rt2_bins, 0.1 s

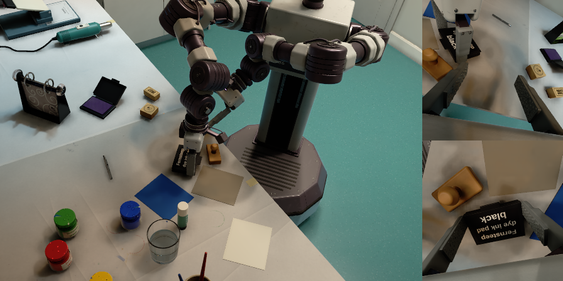R 580 -195 782, 0 1 -100, 99 17 0, 97. L 451 -229 831, 66 -53 -54, -55 -82 13, 84. Camera 1373 65 1755, -66 -18 -73, -33 94 7

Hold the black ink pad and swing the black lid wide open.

0 127 123 131 128 128 119 38 128 128 128 128 128 128 49
